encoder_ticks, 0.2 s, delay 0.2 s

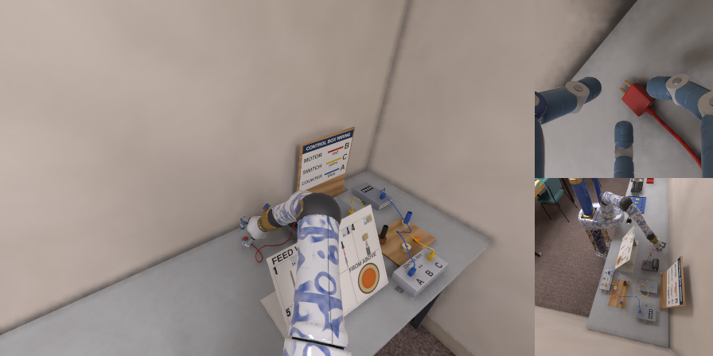R joints 45 67 22 77 40 17 89, 685 -242 826, 61 16 -77, -75 -20 -63, 45, tips 0 -30 146, 27 15 146, -26 15 146. Torso joints 580. Base. Head -33 35. Camera 14 102 1622, 69 -45 -57, -55 -83 0
2555,2811,2300,2923,2499,2243,3059,45,0,-30,146,27,15,146,-26,15,146,580,0,0,2048,1667,2442

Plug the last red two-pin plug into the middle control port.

2556,2817,2304,2923,2500,2236,3054,45,0,-30,146,27,15,146,-26,15,146,580,0,0,2048,1667,2442
